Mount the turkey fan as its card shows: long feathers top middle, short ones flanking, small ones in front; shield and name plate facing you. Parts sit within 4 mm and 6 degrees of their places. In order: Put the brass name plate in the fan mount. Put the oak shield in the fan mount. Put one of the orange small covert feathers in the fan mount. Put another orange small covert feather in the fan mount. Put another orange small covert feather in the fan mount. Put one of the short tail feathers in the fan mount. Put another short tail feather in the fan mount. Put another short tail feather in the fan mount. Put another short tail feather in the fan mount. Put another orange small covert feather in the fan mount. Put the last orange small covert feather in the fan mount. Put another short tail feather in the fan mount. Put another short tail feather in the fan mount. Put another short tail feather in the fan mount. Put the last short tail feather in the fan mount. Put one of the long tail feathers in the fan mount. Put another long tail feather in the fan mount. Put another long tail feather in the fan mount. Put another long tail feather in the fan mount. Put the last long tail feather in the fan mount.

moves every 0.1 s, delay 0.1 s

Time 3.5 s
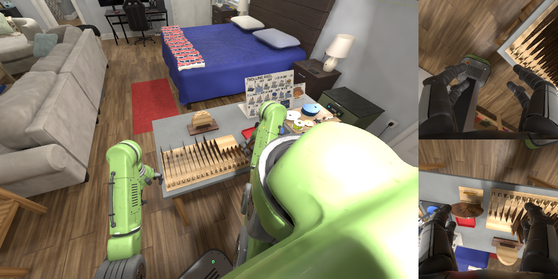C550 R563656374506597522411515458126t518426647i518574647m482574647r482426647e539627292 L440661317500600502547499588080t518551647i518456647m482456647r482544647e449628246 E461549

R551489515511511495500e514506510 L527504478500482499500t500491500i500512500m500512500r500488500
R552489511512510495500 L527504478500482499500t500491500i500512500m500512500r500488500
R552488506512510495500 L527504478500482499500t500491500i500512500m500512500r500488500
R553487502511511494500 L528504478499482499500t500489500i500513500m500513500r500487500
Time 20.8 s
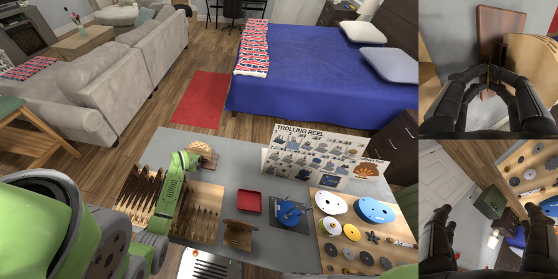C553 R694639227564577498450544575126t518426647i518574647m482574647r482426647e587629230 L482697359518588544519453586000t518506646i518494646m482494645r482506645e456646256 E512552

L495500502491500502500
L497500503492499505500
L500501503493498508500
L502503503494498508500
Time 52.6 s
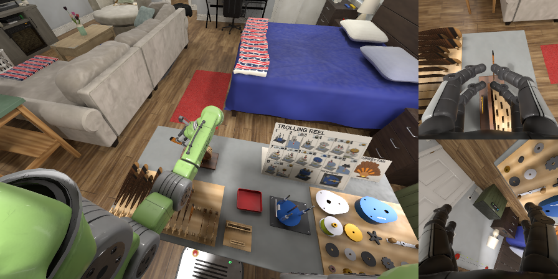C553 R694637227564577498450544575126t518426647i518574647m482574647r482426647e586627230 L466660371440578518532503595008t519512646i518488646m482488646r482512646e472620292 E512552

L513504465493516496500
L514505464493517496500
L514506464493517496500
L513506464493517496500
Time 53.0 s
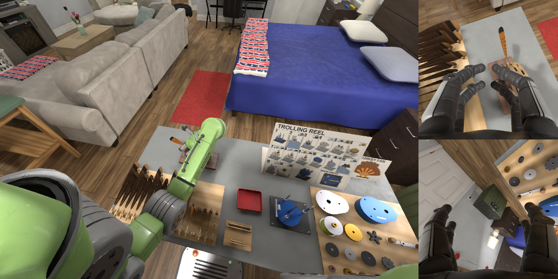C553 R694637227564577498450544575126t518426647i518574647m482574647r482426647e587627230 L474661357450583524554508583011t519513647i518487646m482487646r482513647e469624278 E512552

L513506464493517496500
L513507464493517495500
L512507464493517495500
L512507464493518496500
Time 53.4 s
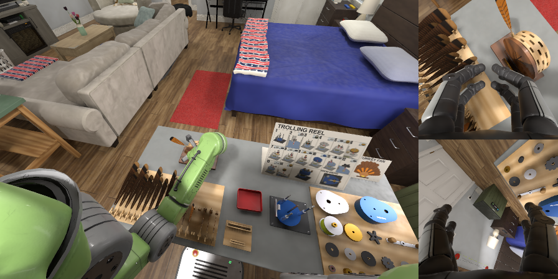C553 R694637227564577498450544575126t518426647i518574647m482574647r482426647e587627230 L480664342462588528575511566011t519513647i518487646m482487646r482513647e463626264 E512552

L513507464492518496500
L513507464492517496500
L512507464493517495500
L512508464493518495500
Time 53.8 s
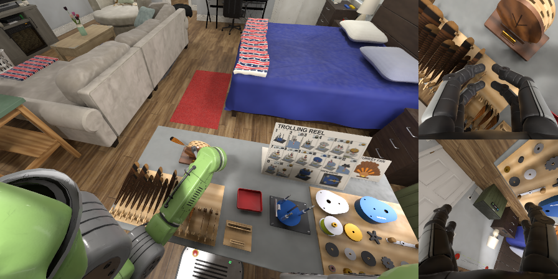C553 R694637227564577498450544575126t518426647i518574647m482574647r482426647e587627230 L486667327474593527589512543011t519513647i518487646m482487646r482513647e456626253 E512552

L512508465492518496500
L512508465492517496500t500498500i500502500m500502500r500498500
L512508465493517496500t500496498i500505498m500505498r500495498
Re500499500 L512509465493517495500t500498500i500501500m500501500r500499500e484505488
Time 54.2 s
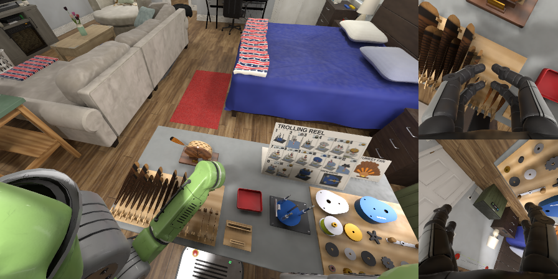C553 R694637227564577498450544575126t518426647i518574647m482574647r482426647e587627230 L492670312487597522598510517009t519512647i518488646m482488646r482512647e449626245 E512552

L512509467493517495500e486505491
L511509469493516496500t500501501
L509509473494514497500
L508511476495512497500
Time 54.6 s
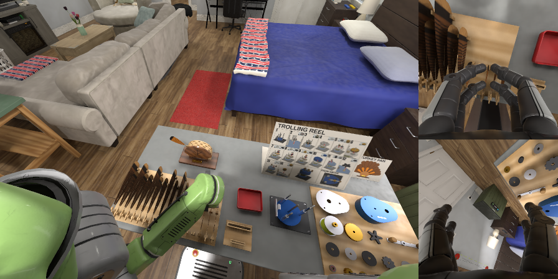C553 R694636227564577498450544575126t518426647i518574647m482574647r482426647e587626230 L498673298497599516600504492007t519511647i518488646m482489646r482511646e442627241 E512552

L507514481495510497500
L505517486496508498500
L503519492498505498500
L501519497
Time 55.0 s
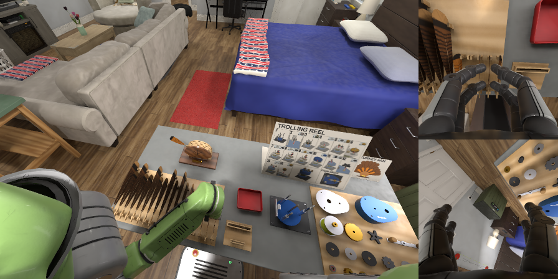C553 R694636227564577498450544575126t518426647i518574647m482574647r482426647e587626230 L501679291501599510598501479007t519511647i518488646m482488646r482512647e439628240 E512552

L499517500
L499513502
L499507502
L499502501
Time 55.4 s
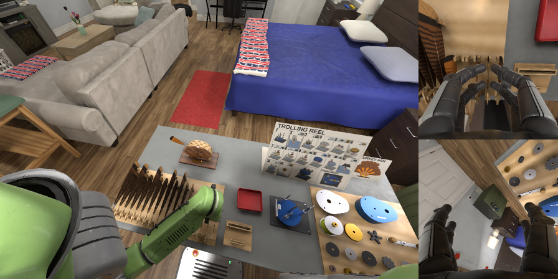C553 R694636227564577498450544575126t518426647i518574647m482574647r482426647e587626230 L502686291502599510598500478007t519511647i518488646m482488646r482512647e438630240 E512552

hold
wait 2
L499503501500499500500
L499506501
L499508501
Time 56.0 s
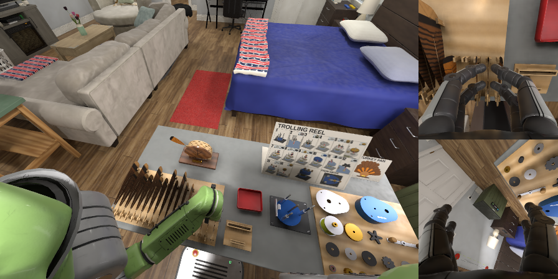C553 R694636227564577498450544575126t518426647i518574647m482574647r482426647e587626230 L502686291502599510598500478007t519511647i518488646m482488646r482512647e438631240 E512552

L499508501
L499507501
L499505501
hold
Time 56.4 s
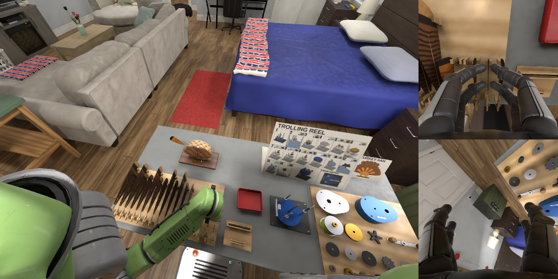C553 R694636227564577498450544575126t518426647i518574647m482574647r482426647e587626230 L502690292502599510598500479007t519511647i518488646m482488646r482512647e438632240 E512552

L498501500
Lt500497500i500502500m500502500r500497500
Lt500495500i500504500m500505500r500495500
Lt500495500i500504500
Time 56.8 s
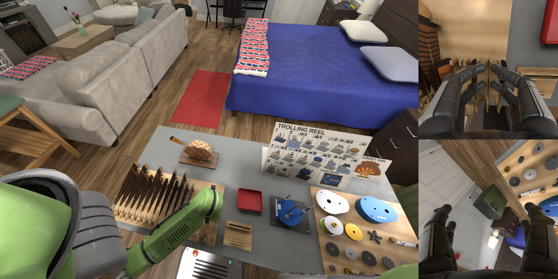C553 R694636227564577498450544575126t518426647i518574647m482574647r482426647e587626230 L502690292502599510598500479006t519511647i518489646m482489646r482511647e438632240 E512552

Lt500495500i500504500m500505500r500495500
L499501500t500499500i500501500m500501500r500498500
Lt500487493i500519491m500519490r500481490
Lt500475483i500535476m500535475r500465475
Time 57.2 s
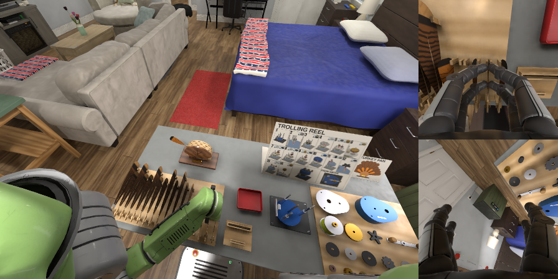C553 R694636227564577498450544575126t518426647i518574647m482574647r482426647e587626230 L502690292502599510598500479000t519507647i518491647m482492647r482507647e438632240 E512552

Lt500467475i500544463m500545462r500456462
hold
L499499499t500469477m500543464r500458465
L499492499i500543465
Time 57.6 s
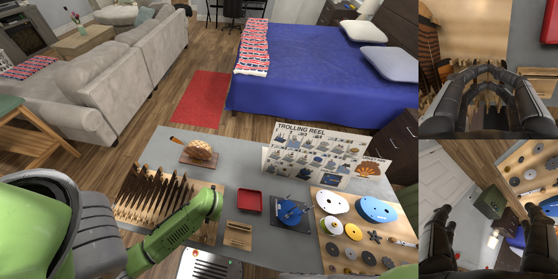C553 R694636227564577498450544575126t518426647i518574647m482574647r482426647e587626231 L501690292502599510598500479000t519504645i518493645m482494645r482505645e438632240 E512552

L499482500t500470478i500543464
L497475503501498500500
L495474504502496501500
L491474508503494502500
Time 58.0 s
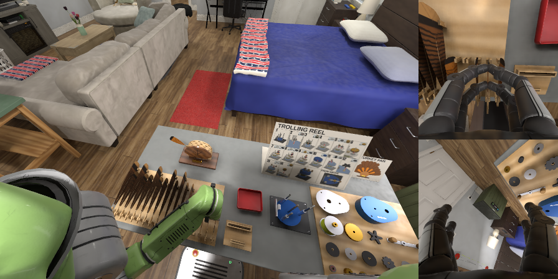C553 R694636227564577498450544575126t518426647i518574647m482574647r482426647e587626230 L501684292502599511598500480000t519504645i518493645m482494645r482505645e438630239 E512552

L487475511505491504500
L484475516507487505500
L481476518508485505500
L480477520509484505500
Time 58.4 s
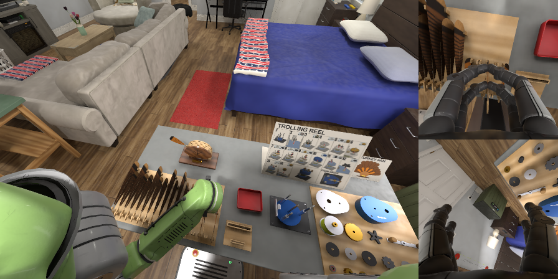C553 R694636227564577498450544575126t518426647i518574647m482574647r482426647e587626230 L496673297496598518600505493000t519504645i518493645m482494645r482505645e439627240 E512552

Re500499500 L480477520509483506500e507499505
L480478520509483507500
L481479521509484506500
L481481522509484506500
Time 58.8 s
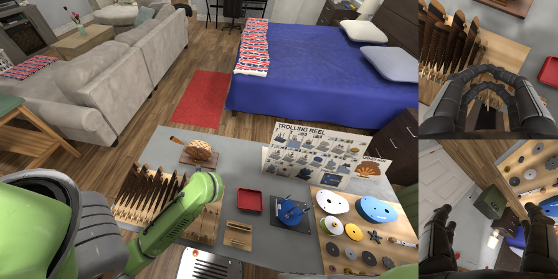C553 R694636227564577498450544575126t518426647i518574647m482574647r482426647e587626230 L488663306483595527598512518000t519504645i518493645m482494645r482505645e442625241 E512552

L481482522509483507500
L482485523509483507500
L484487524510484507500
L484488525510484507500
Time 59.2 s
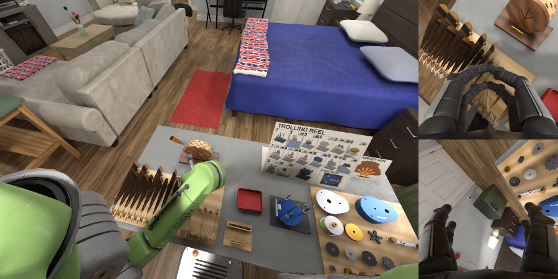C553 R694636227564577498450544575126t518426647i518574647m482574647r482426647e587626230 L480655315467589533589517543000t519504645i518493645m482494645r482505645e447622244 E512552

L485489525509484507500
L485491525509485507500
L485491525509485507500
L484492526509484507500
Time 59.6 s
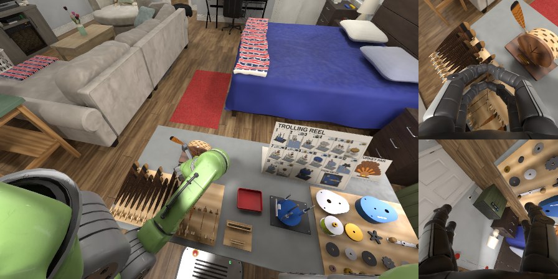C553 R694636227564577498450544575126t518426647i518574647m482574647r482426647e587626230 L473650326451580534574518564000t519504645i518493645m482494645r482505645e453621250 E512552

L484492526510484507500
L484492527510485507500
L483493527510485507500
L483493527510485506500
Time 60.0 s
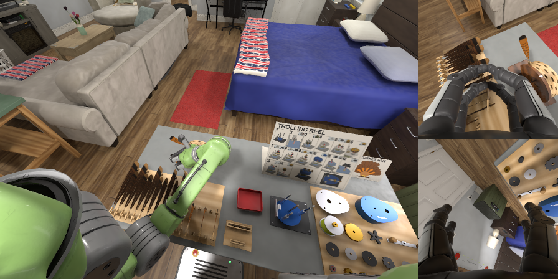C553 R694636227564577498450544575126t518426647i518574647m482574647r482426647e586626230 L466647337435570531555515582000t519504645i518493645m482494645r482505645e461621259 E512552

L484493527510486506500
L485493525509487506500
L487494521508489505500
L489495517506491504500
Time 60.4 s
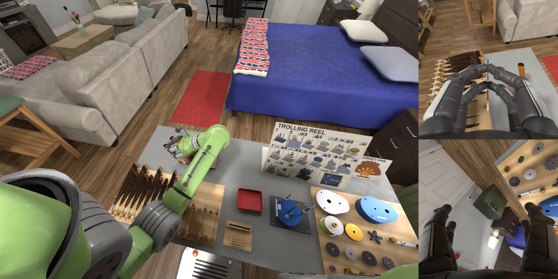C553 R694636227564577498450544575126t518426647i518574647m482574647r482426647e586626230 L459643349423559524534507594000t519504645i518493645m482494645r482505645e466621270 E512552

L491496513505493503500t499471479i500544463r500459466
L493497509504495502500
L494498507503496501500
hold
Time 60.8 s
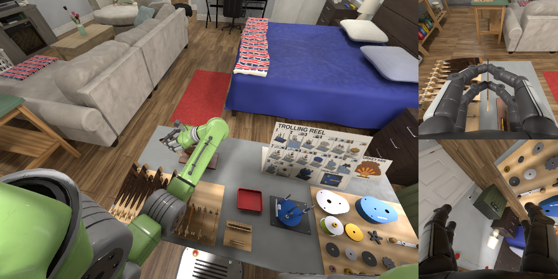C553 R694636227564577498450544575126t518426647i518574647m482574647r482426647e586626230 L456642355418554519523502597000t519504645i518493645m482494645r482505645e469620277 E512552

hold
hold
hold
L502500508501500502500
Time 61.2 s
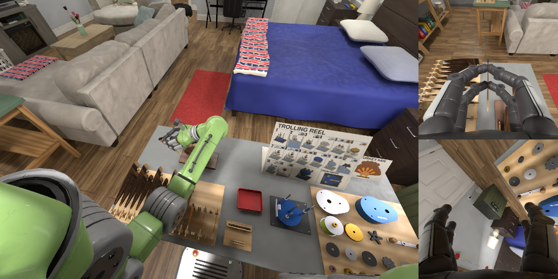C553 R694636227564577498450544575126t518426647i518574647m482574647r482426647e586626230 L455641356417553518521501598000t519504645i518493645m482494645r482505645e469620278 E512552

L507500517501500503500
L510500524501501504500
L511501526501501504500
L511501524501501503500
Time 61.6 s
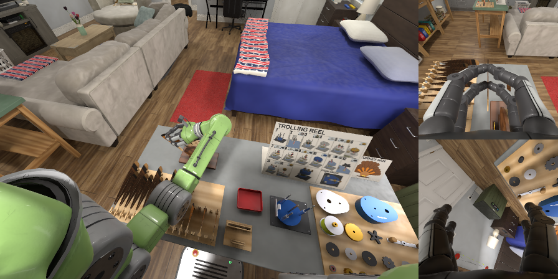C553 R694636227564577498450544575126t518426647i518574647m482574647r482426647e587626230 L458641362415549518521501598000t518504645i518493645m482494645r482505645e473619284 E512552

L510500521501501503500
L509501517501501503500
L508502515501501502500
L507504512501501501500
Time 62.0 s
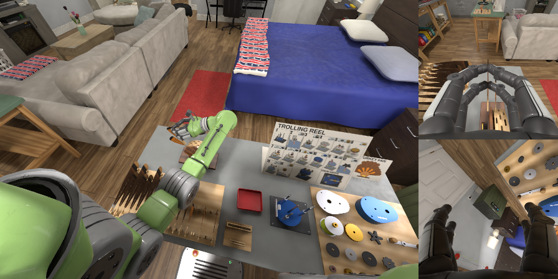C553 R694636227564577498450544575126t518426647i518574647m482574647r482426647e586626230 L462642372412544519521501598000t518504645i518493645m482494645r482505645e478616293 E512552

L507504511501501501500
L506506507500501501500
L505507504500501501500
L504508500
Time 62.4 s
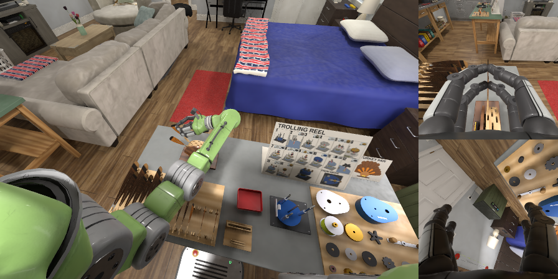C553 R694636227564577498450544575126t518426647i518574647m482574647r482426647e586626230 L466644377411542519522501598000t518504645i518493645m482494645r482505645e482615298 E512552

L503507499
L502507497
L501505497
L500503498500500499500
